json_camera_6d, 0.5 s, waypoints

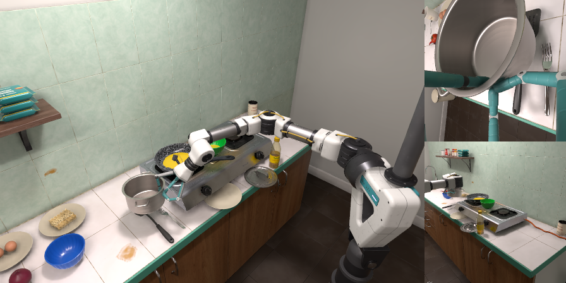R -232 244 1237, -67 70 25, 71 50 50, 3, tips 0 -12 167, 2 3 163, -8 1 164. Base. Camera 1040, -1 -84 -54
{"arm": {"position": [-0.232, 0.244, 1.237], "rotation": [-0.221, -0.516, 0.828, 0.707, 0.500, 0.500], "gripper": 0.003, "thumb": [0.000, -0.012, 0.167], "index": [0.002, 0.003, 0.163], "middle": [-0.008, 0.001, 0.164]}, "base": [0.000, 0.000, 0.000]}

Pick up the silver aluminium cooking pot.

{"arm": {"position": [-0.122, 0.088, 1.330], "rotation": [0.047, -0.536, 0.843, 0.723, 0.600, 0.341], "gripper": 0.000, "thumb": [0.000, 0.005, 0.154], "index": [0.004, -0.008, 0.163], "middle": [0.000, -0.002, 0.162]}, "base": [0.000, 0.000, 0.000]}
